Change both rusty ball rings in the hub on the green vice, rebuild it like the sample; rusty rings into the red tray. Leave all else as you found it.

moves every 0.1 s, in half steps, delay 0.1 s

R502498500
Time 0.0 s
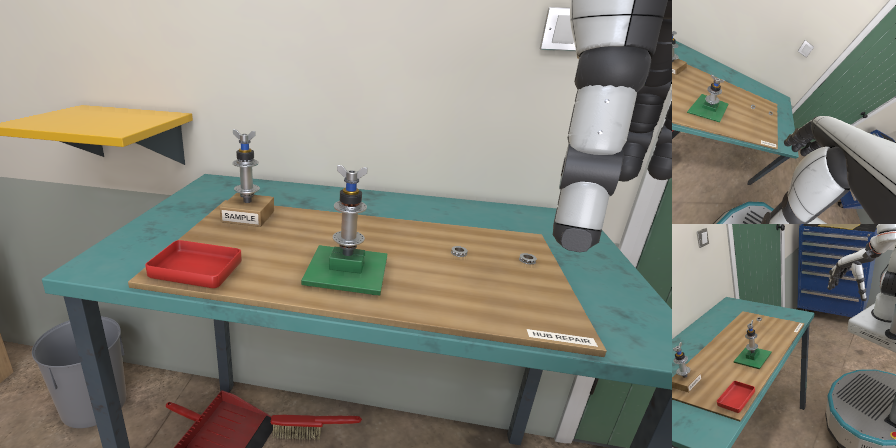C524 R544521319501600500555500584136t521485675i530648677m506649678r482650673l460647646e628449256

B499503505
B498509517
B496518534
B494526548
B492531559
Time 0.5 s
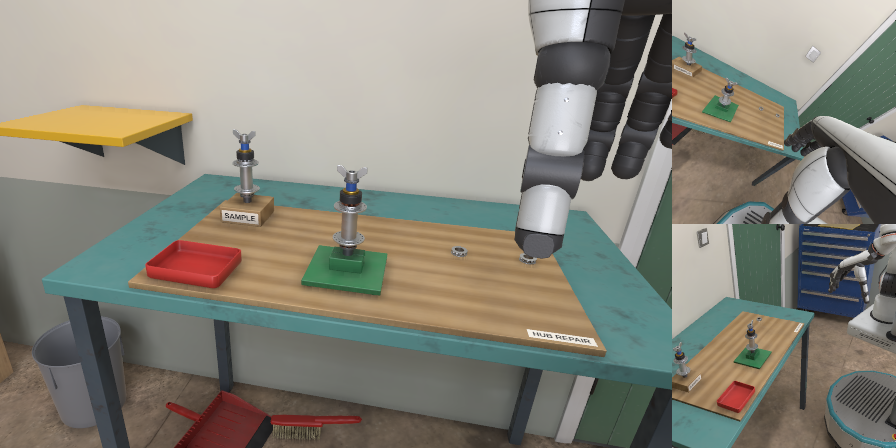C524 R531521315500600500546500589136t521485675i530648677m506649678r482650673l460647646e621449261

B490534565
R502500498 B490535566
B491533563
B492529556
B494523544
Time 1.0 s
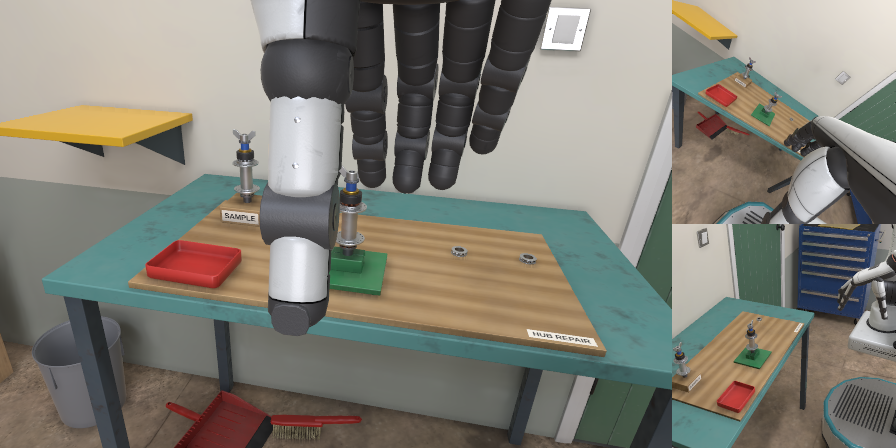C524 R501522302501600500526499597136t521484675i530648677m506649678r482650673l460647646e603449268

B496515529
hold
hold
hold
hold
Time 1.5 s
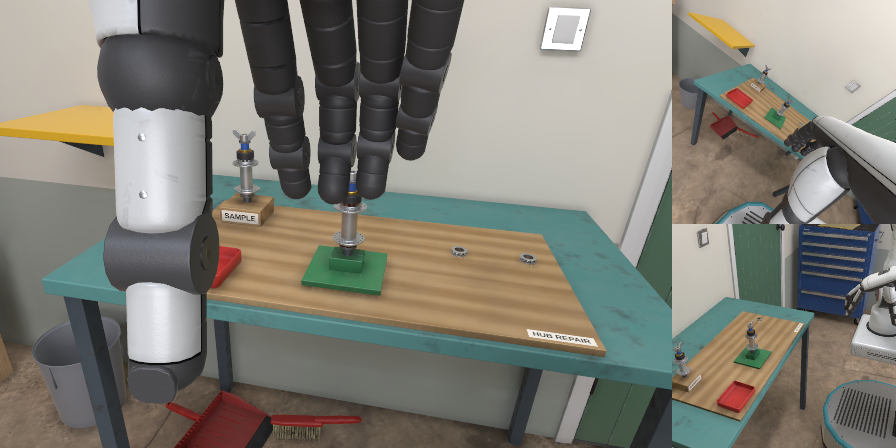C524 R493521296501600500519499598136t521484675i530648677m506649678r482650673l460647646e595449270

hold
hold
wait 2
Ri499500500m500491500r500498500
Ri496500500m500463493r500472500l501489505
Ri493500499m501429466r501427480l505450508
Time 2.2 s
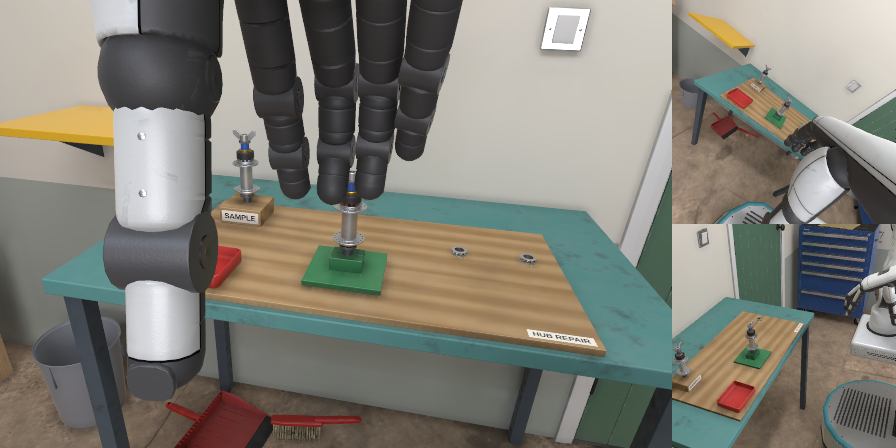C524 R493522296501600500519500598136t521485675i529649677m506642678r482647673l460647646e594449270

Ri493500499m503429436r503415438l510415480
Rm503459445r503446427l509426438
Rm502488471r502484453l506467436
Rm500497490l501496466
Rm500499493r501500497l500503491
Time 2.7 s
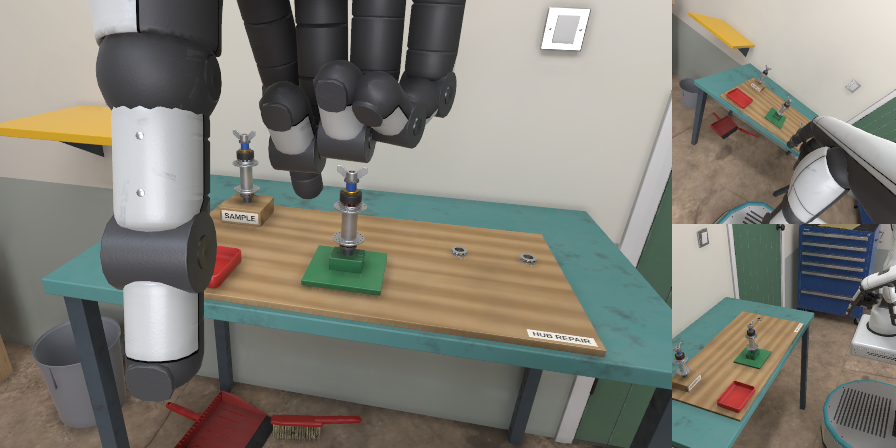C524 R493521296501600500519500598100t521484675i521648676m509563613r485557601l470553596e594449270

Rr500500497l500501496
Rr500500497
R504500506t500504501i500489502r500501496l500500498
R506500522500496500500t500509501i500484502
R509502543500492500500t500512501i500483501
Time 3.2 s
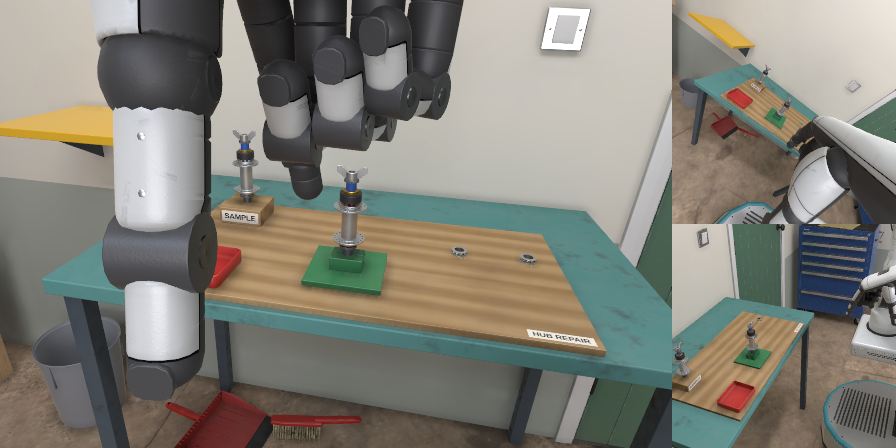C524 R493522297501600500519500598093t522487676i521641677m509562606r486557595l470556585e595449269

R515504570499488502500t500513500i500487500
R520506589499484502500t500512500i500488500
R522506599502482501500t500512500i500487500
R522506604504482502500t500513500i500494500
R522506605504482502500t500512500i500496500
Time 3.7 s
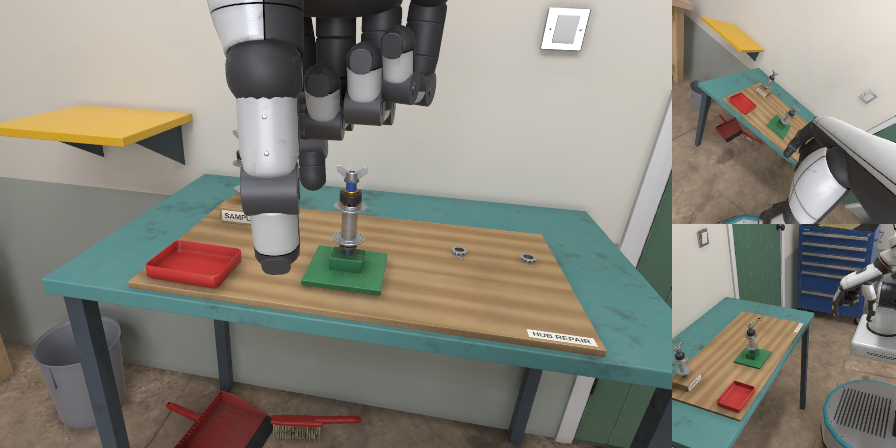C524 R497524318501600498505502600061t522507677i521618678m509562606r486557594l470556585e601451263

R521506607504482502500t500506500i500492500m500500499r500500499l500500499
R522506605505482502500t500499500i500499500m500500499r500499500l501500500
R522506604505484502500t500502500i500501500m501500500r499500500
R522508604506484501500m500500501r500500501
R522508605504482500500
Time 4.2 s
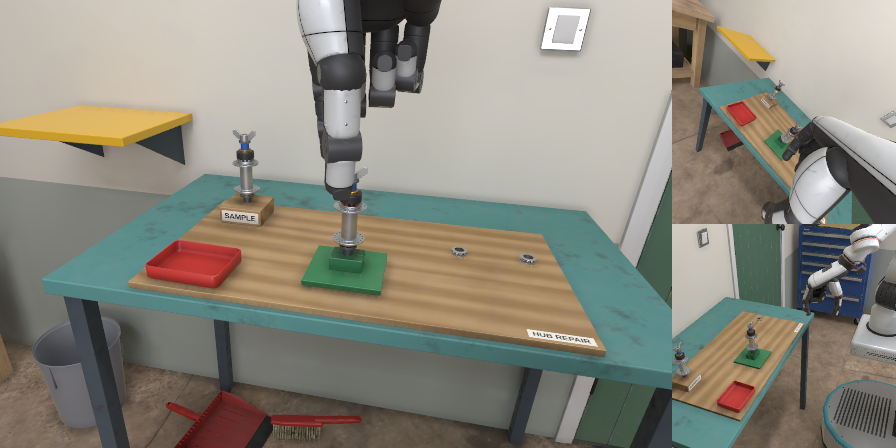C524 R502526347501600498488502599051t522516677i521615678m509562605r486557594l470556585e594450257

R522506605504482502500
R523506606505482502500
R522508604505484502500
R522510604504484502500
R522514605504482502500r500500499
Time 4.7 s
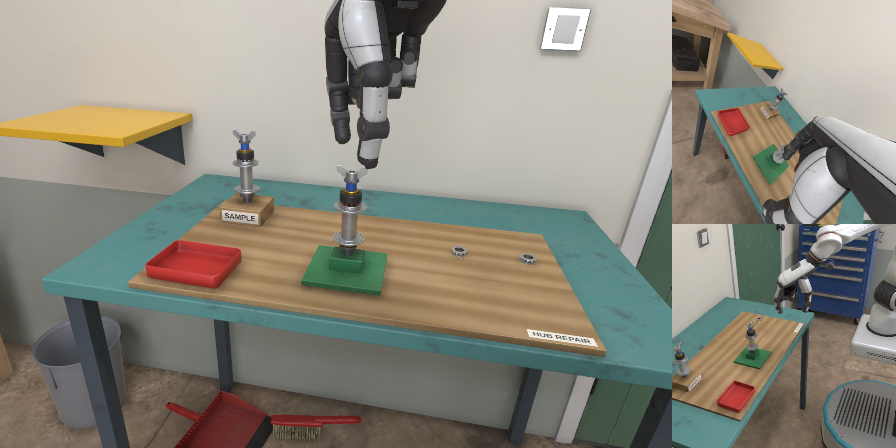C524 R507529375501600498471502596050t522517677i521615678m509562606r486557594l470555585e581448265

R522516605504482502500
R522518604504482502500
R520524598504484502500
R519532591504486502500
R517536577504488502500
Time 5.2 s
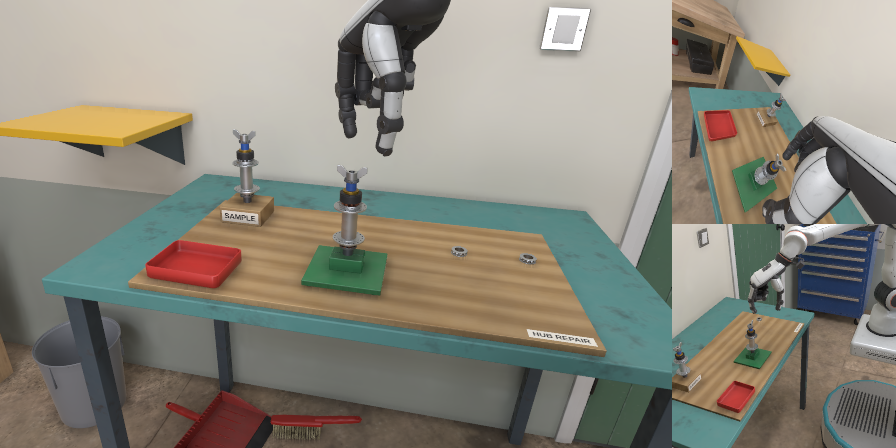C524 R511534400500600498457502590050t522518677i521615678m509562606r486557594l470555585e573449282

R513536551504492502500
R507528523504496502500
R502514505
hold
hold
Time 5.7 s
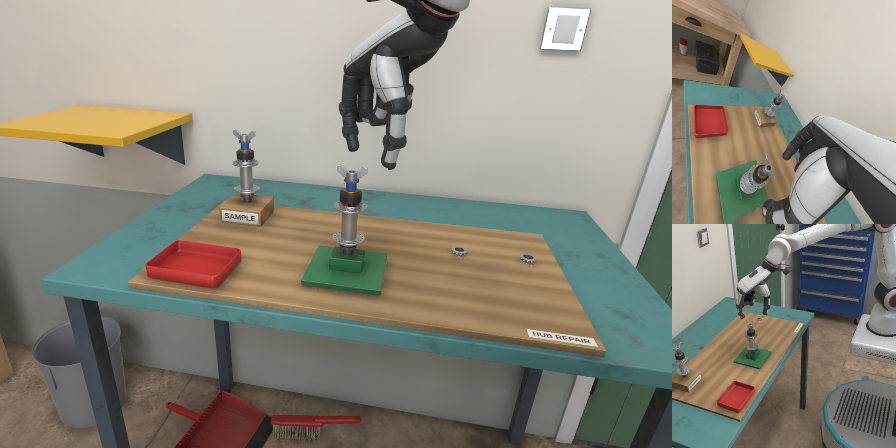C524 R514542413500600499451501587050t522518677i521615678m509562606r486557594l470555585e570452293

hold
R501498498
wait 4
R503496497
R504496495
hold
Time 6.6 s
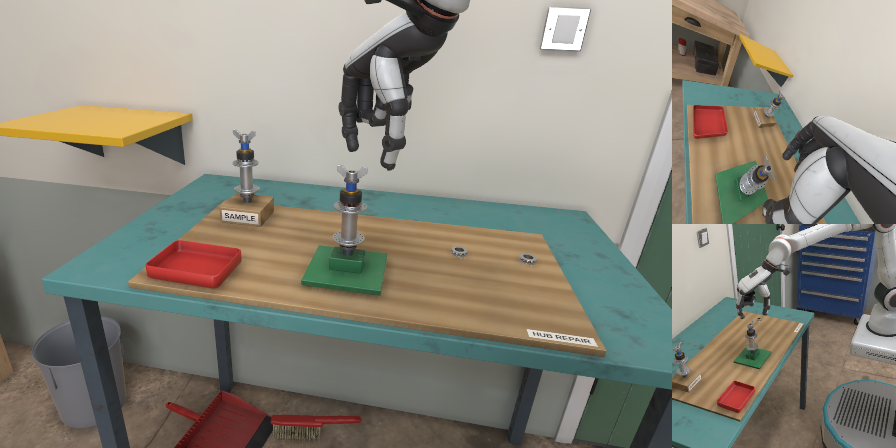C524 R514542413500600500451500587050t522518677i521615678m509562606r486557594l470555585e570451292

hold
R496510485
R491522476501498498500
R492530479
R496530489
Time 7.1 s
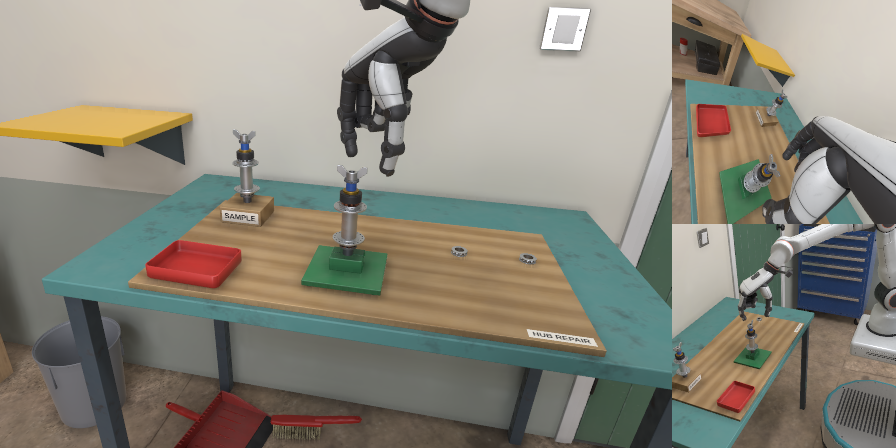C524 R513544410500600500450500587050t522518677i521615678m509562606r486557594l470555585e570451291

R494520493
R487506490
R485498485
R488498482
R493498477
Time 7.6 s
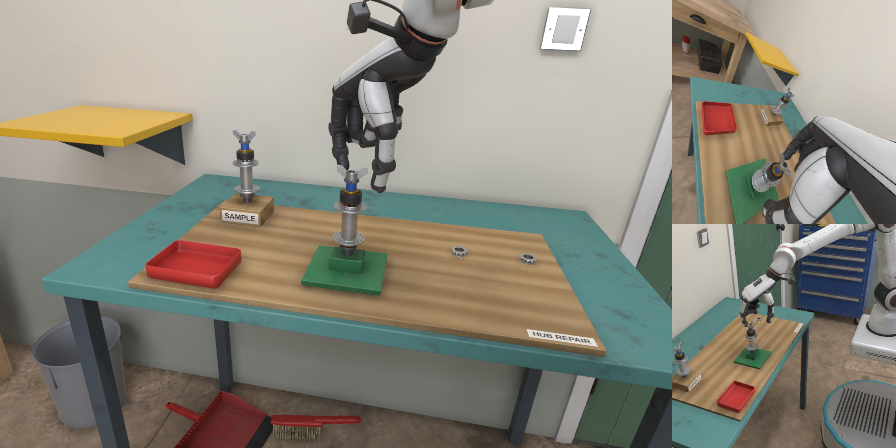C524 R510549407501600500450500587051t522518677i521617678m509562606r486557594l470555585e570451290

R497498472i501497500
R503498469i501495500
R508498471
R509498480i501493500
Ri501493500
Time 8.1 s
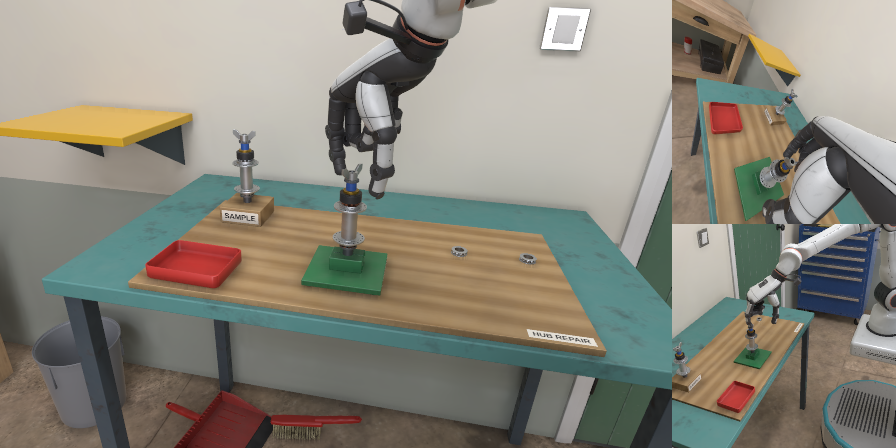C524 R510549401500600500450500587051t522518677i521618678m509562606r486557594l470555585e571450285

Ri501494500
hold
R506498496i500496500
R517498490
R530498487
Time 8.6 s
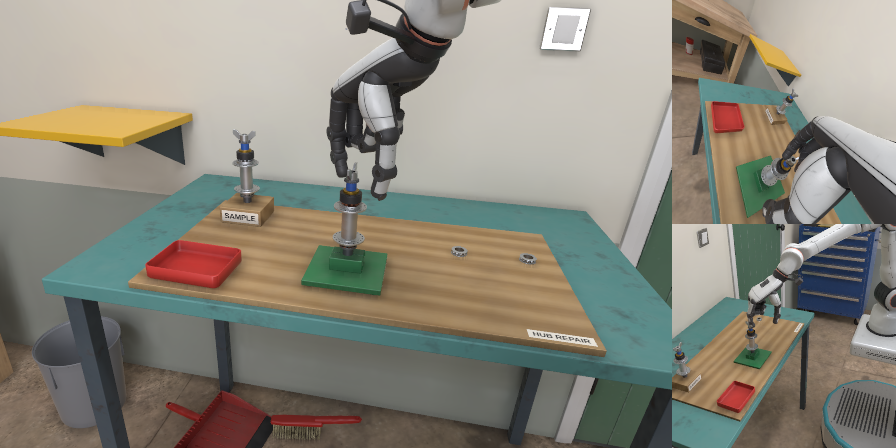C524 R510549400500600500450500587050t522518677i522615678m509562606r486557594l470555585e572450285

R535496494
R536498507i499497500
R529498519
R520498528500502500500i499500500
R507498534i499502500
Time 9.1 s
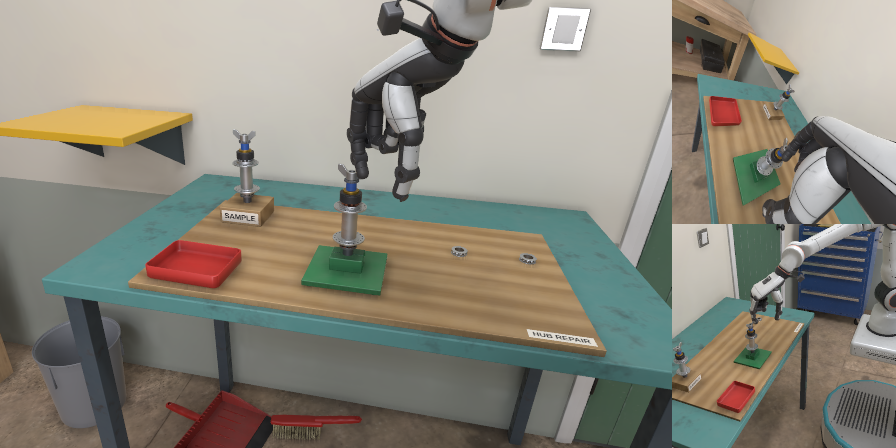C524 R518549402500600500450500586047t522518677i522610678m509562606r486557594l470555585e573449285

R496498533i499504500
R484498528i498506500
R472498518i498507500
R467498505i499508500
R466498492i500509500
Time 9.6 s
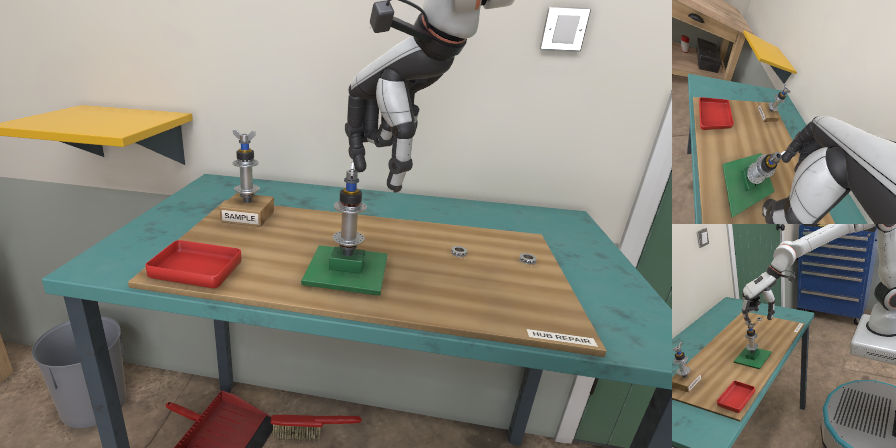C524 R514549409500600500450501587048t522518677i520612678m509562606r486557594l470555585e570451291

R470498478
R479498467i501503500
R493498462i502500500
R506498461i502497500
R519498467i502495500
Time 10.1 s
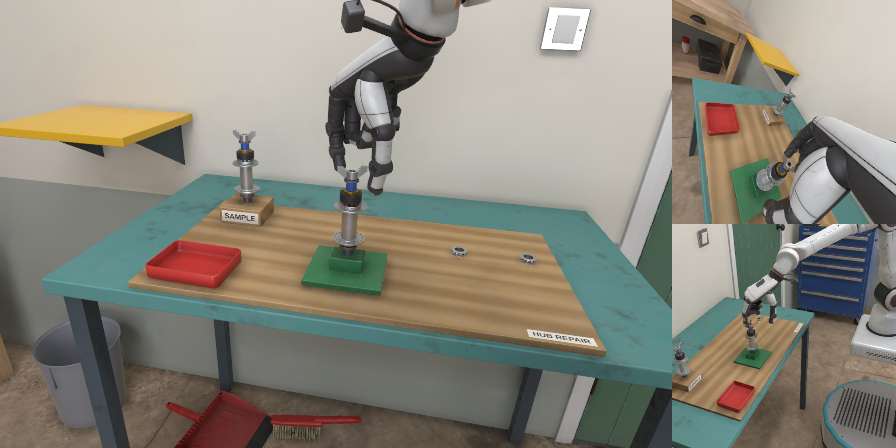C524 R509549404501600500451500587053t522518677i520622678m509562606r486557594l470555585e570450288

R528498475i501493500
R535498489i501491500
R538498503i500491500
R533498519i499493500
R525498528
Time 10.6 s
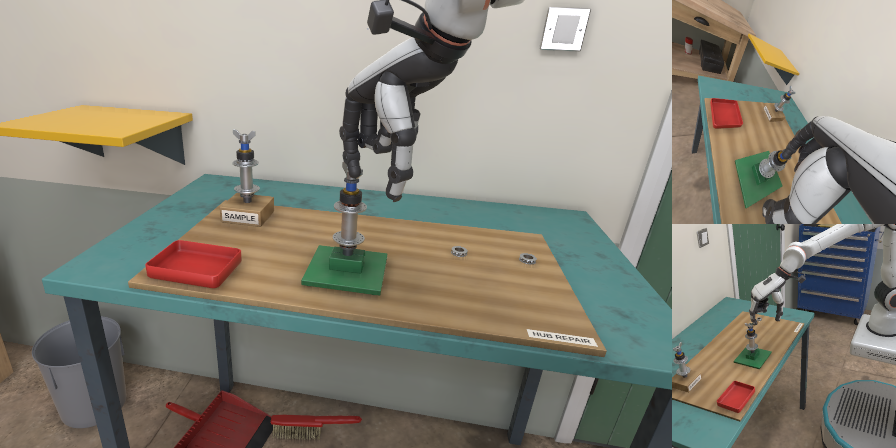C524 R516549399500600500450500587049t522518677i523615678m509562606r486557594l470555585e573449283

R512498533
R498498534i499502500
R485498529i498504500
R475498522i498507501
R468498508i498508501
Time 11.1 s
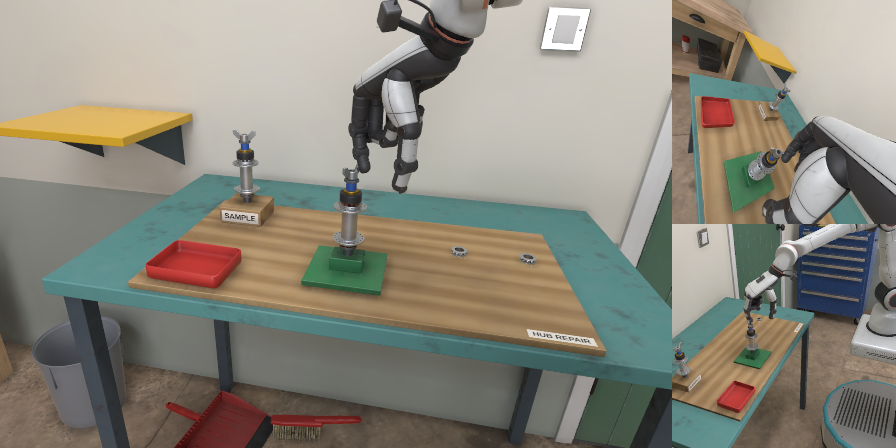C524 R516548408500600499450501587046t522518677i521608678m509562606r486557594l470555585e571451290

R467500496i499510501
R469500480i500508500
R476498470
R490496463i502501500
R504498460i502498500
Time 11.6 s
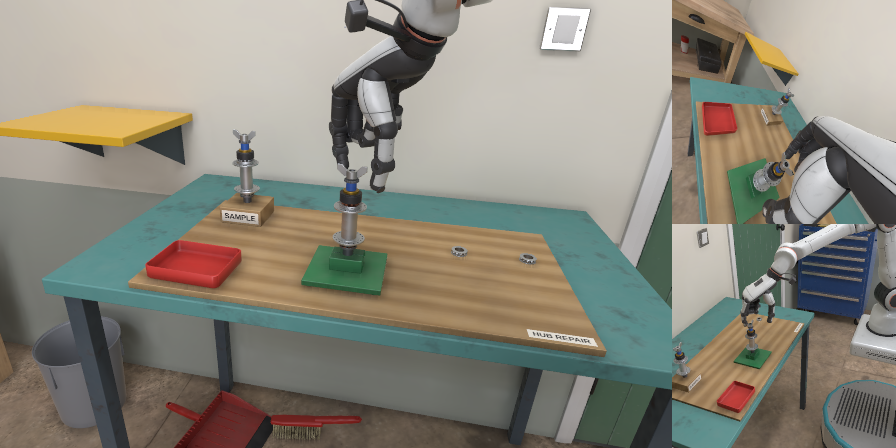C524 R509548405501600500451500587052t522518677i519621678m509562606r486557594l470555585e570450288

R517498466i502495500
R526498474i502493500
R534498487i501491499
R539498502i501491499
R535498515i500493500
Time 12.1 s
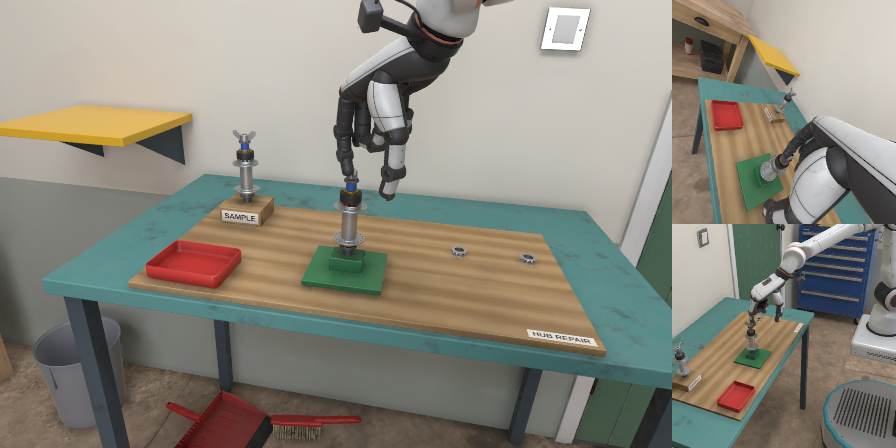C524 R514548399500600500450500587050t522518677i523617678m509562606r486557594l470555585e573449283

R526498526i499496500
R514498532
R502498536i498502500
R489498530i498504500
R479498523i498506501
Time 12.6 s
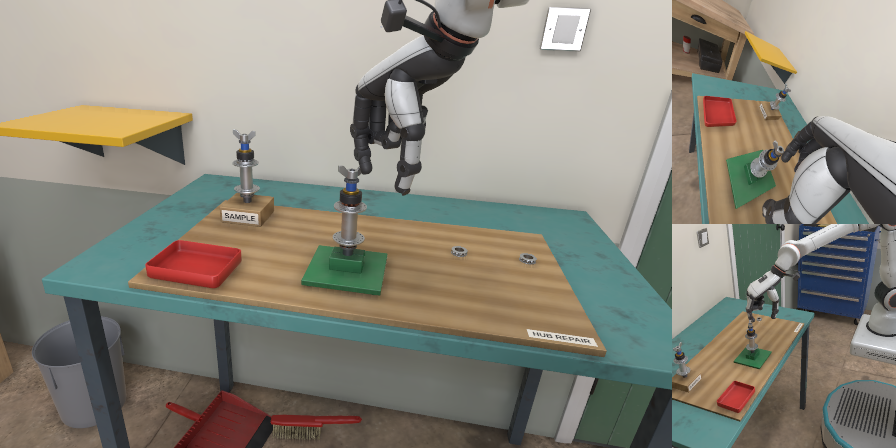C524 R518548406500600500450500587046t522518677i522608677m509562606r486557594l470555585e572450287

R484498513i498508501
Ri499509501
Ri499508500
Ri500505500
R498498499
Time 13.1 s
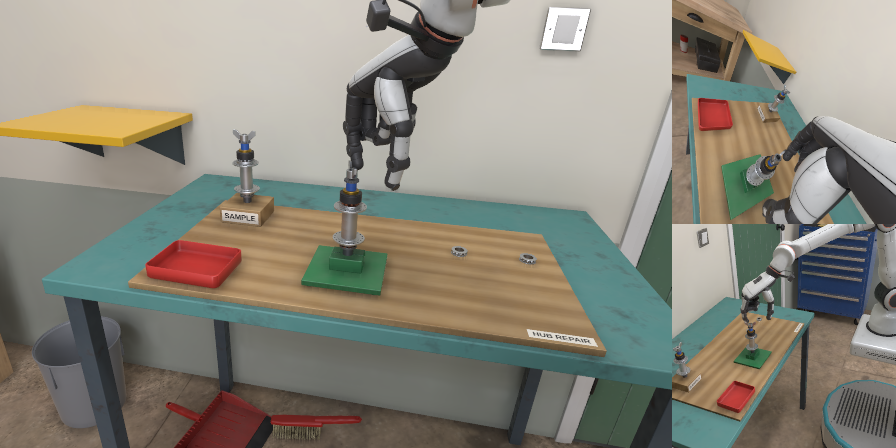C524 R515548409500600500451500587049t522518677i520615678m509562606r486557594l470555585e571451291

R485498495i501503500
R473498492
R470498483i502502500
R474498474
R487496464i502499500
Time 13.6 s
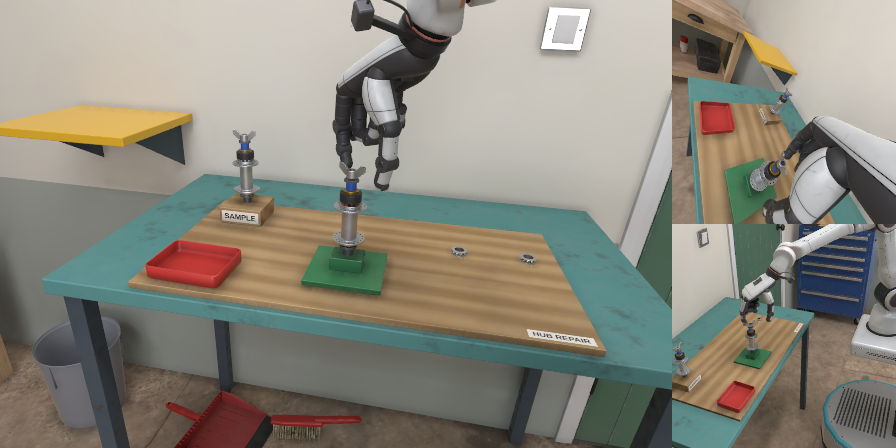C524 R510548407500600500451500587052t522518677i520619678m509562606r486557594l470555585e570451290

R502498461i502497500
R515498465i501495500
R525498472i501493500
R535498485i500492500
R538498499i500492500
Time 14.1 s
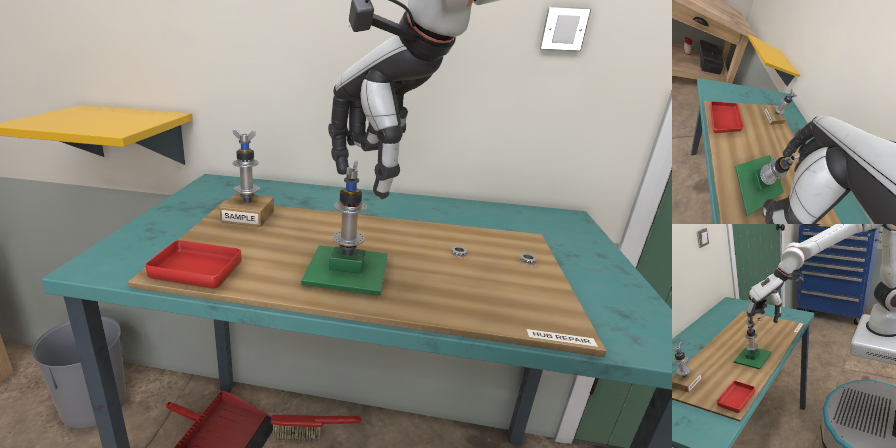C524 R512548399500600501450500587052t522518677i523619678m509562606r486557594l470555585e573449283

R534498513i499494499
R527498523
R517498531i498499500
R504498535i498502500
R490498533i498504500
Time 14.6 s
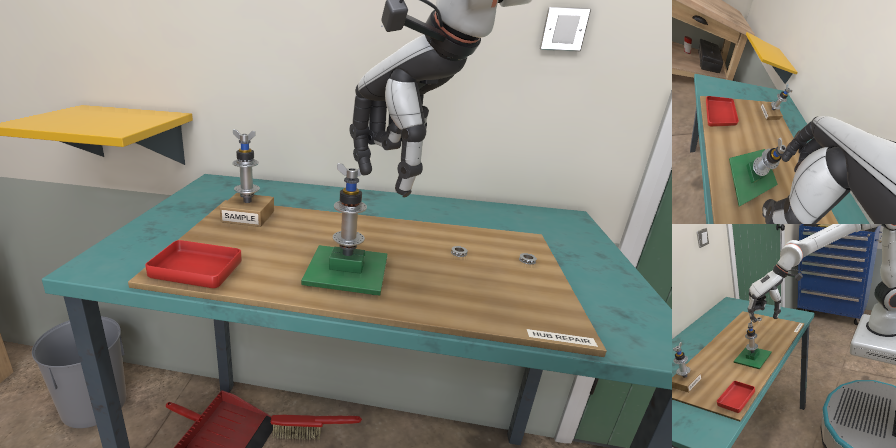C524 R518548403500600500450500587047t522518677i522610677m509562606r486557594l470555585e573449285

R480498526i498506500
R470498513i499508501
R467500501i499509501
R467498486i500509501
R472498475i501506500
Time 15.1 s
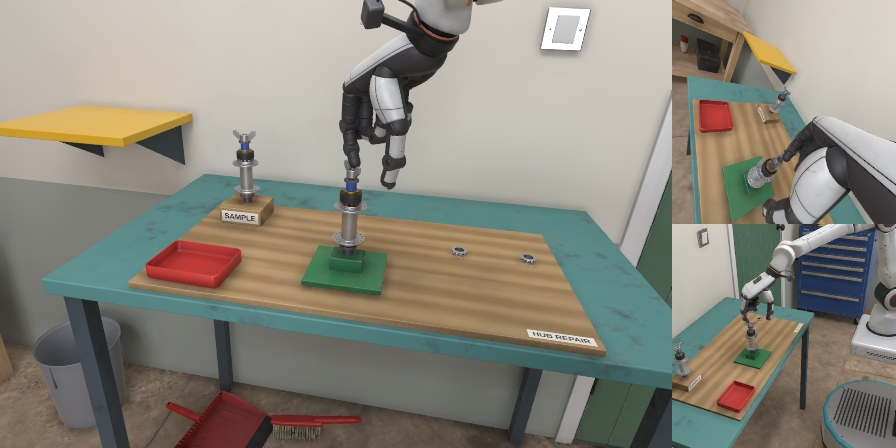C524 R512548409500600500451500587050t522518677i520615678m509562606r486557594l470555585e570451291

R485498465
R497498462i502499500
R512498464i502496500
R523498468i502494500
R532498481i501492500
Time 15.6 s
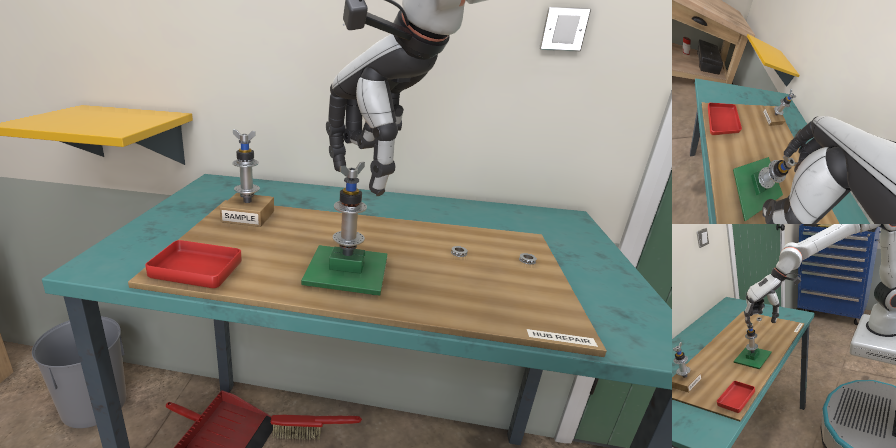C524 R510548401500600500451500587053t522518677i522622678m509562606r486557594l470555585e572449284

R537498494i500491500
R537498510i499492500
R530496522i499495500
R519498532i498498500
R507498534
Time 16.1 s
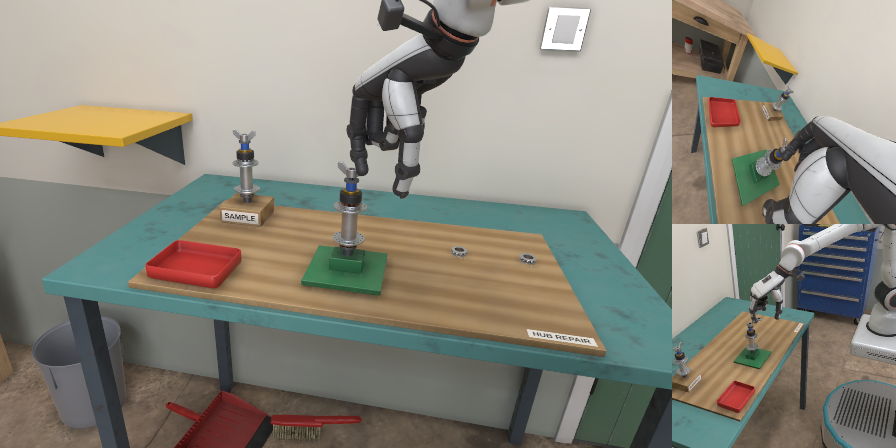C524 R518548402500600500450500587047t522518677i523611678m509562606r486557594l470555585e573449285

R493498532i498503500
R482498527i499505500
R471498516i499507500
R468500503i499508500
R468500488i499509500
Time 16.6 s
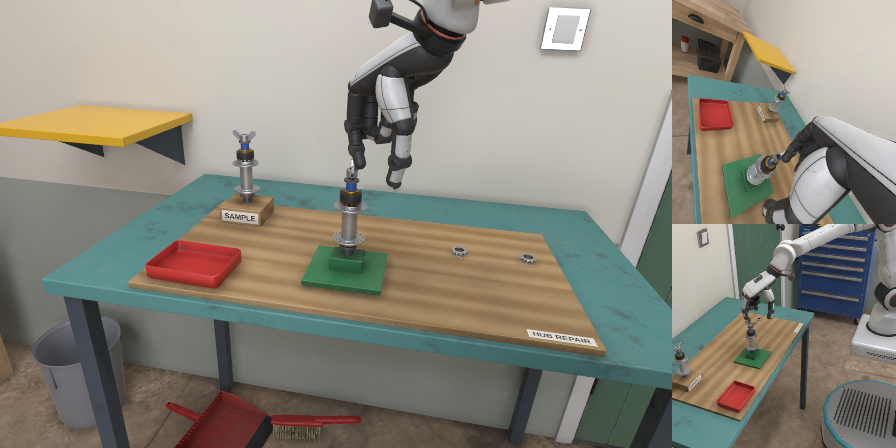C524 R514547409500600500451500587047t522518677i521610678m509562606r486557594l470555585e570451291

R470498478i500507500
R481498474i501503500
R489498476i502500500
R485498489i502498500
R481498505i501497500
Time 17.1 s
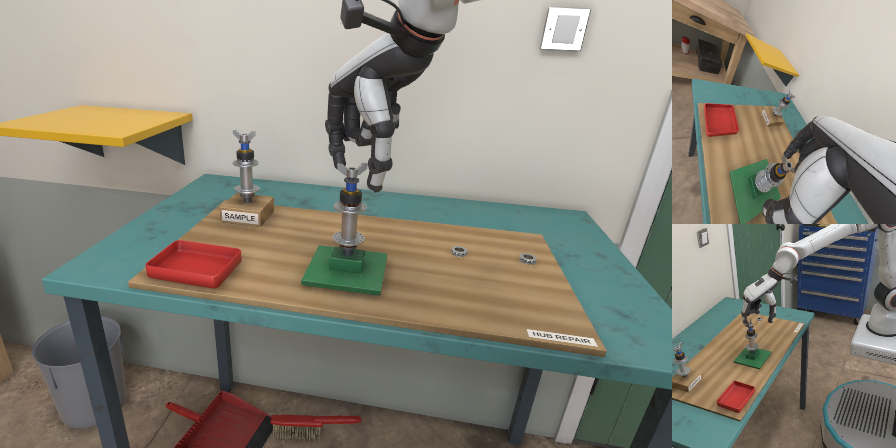C524 R508548404500600500451500587051t522518677i521619678m509562606r486557594l470555585e570451289

R486498507i500497500
R497498503i500497500
hold
hold
R503502503t500502500i500497499
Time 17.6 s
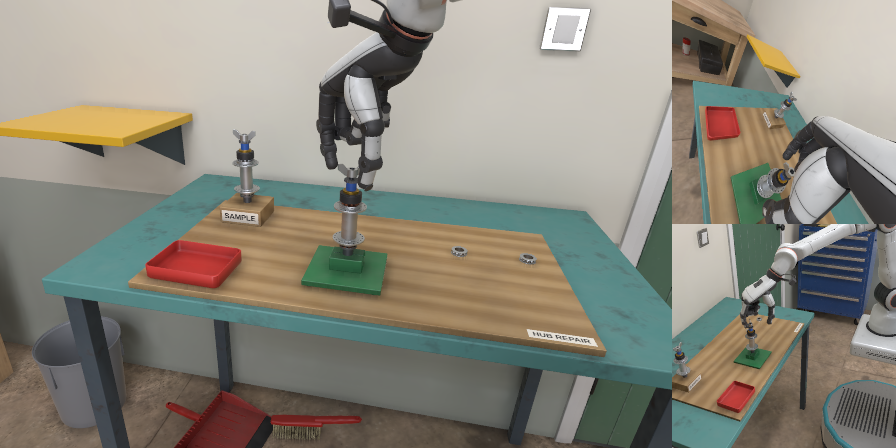C524 R506548406500600500451500587050t522518677i521615678m509562606r486557594l470555585e569451291

R504506511t500505496i500493491
R506510516t500505495
R507510514t499504493i500496491
R507508514i501496491
R507508514t500499501i501496491
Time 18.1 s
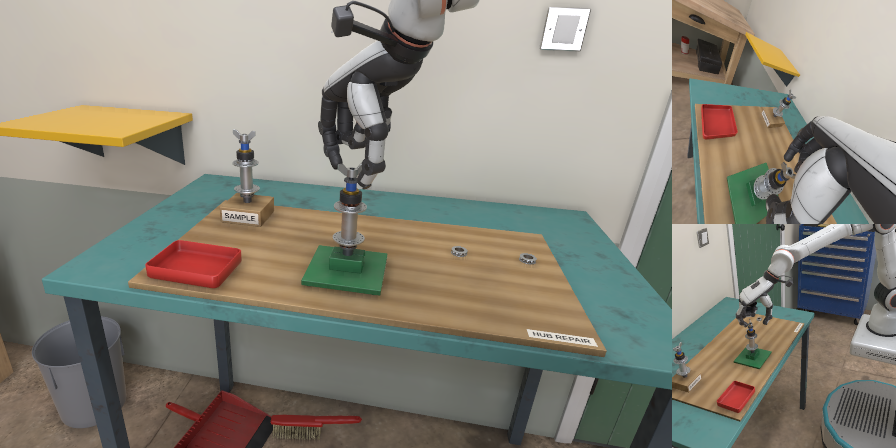C524 R506550409500600500450500587039t521524670i521606667m509562606r486557594l470555585e568452293

R504510515t500499502i501496491
R504510515t501504495i501496495
R507510514t501506489i501495498
R506506511t501505489i501496500
R504502506t501503491i501495500
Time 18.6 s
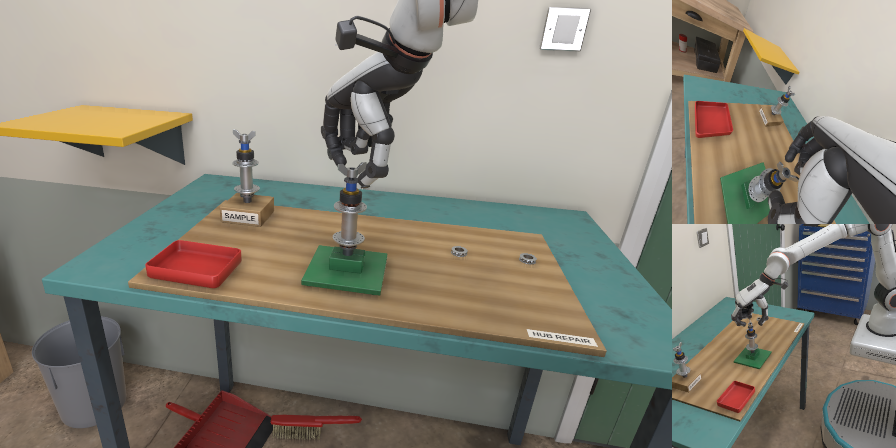C524 R508553414500600500450501587030t522529663i524599656m509562606r486557594l470555585e567454298

Rt501504494i500495500
Ri500495500
Rt500504498i500495500
Rt501503499i501495500
Rt501504500i501495500
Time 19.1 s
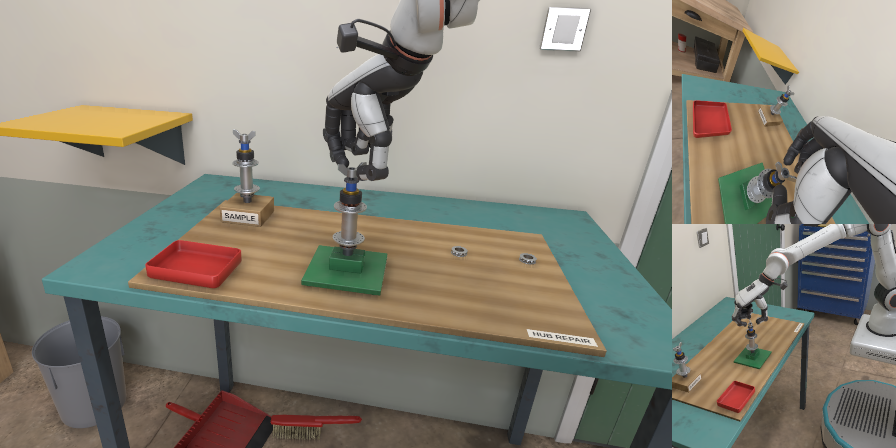C524 R508554415500600500451500587020t523535655i525591657m509562606r486557594l470555585e567454298

Rt501506500i501495500
Ri500495500
Rt500505500i500495500
Rt500504500i500495500
Rt500504500i500498500
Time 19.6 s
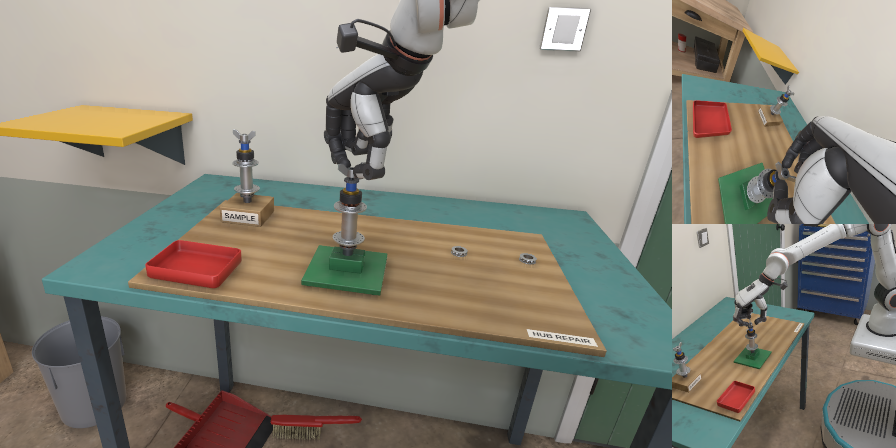C524 R508554415500600500451500587011t524542655i525585657m509562606r486557594l470555585e567454298

Rt500504500i500500499
Rt500505500
Rt500505500
Rt500505500
Rt500504500
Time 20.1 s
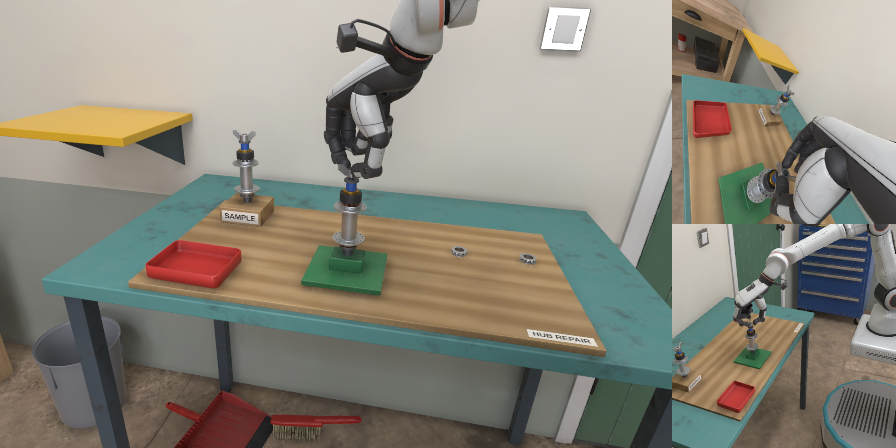C524 R508554415500600500451500587003t524549655i525585657m509562606r486557594l470555585e567454298

R501496498t500504500
R501494498t500501499i500497499m500500499l500500499
R501492498t501503497i501494497m500500496r500501496l500500497
R503492499t501506496i502491496m500499495r500500496l501500496
Rm500500495r500500496l501501496
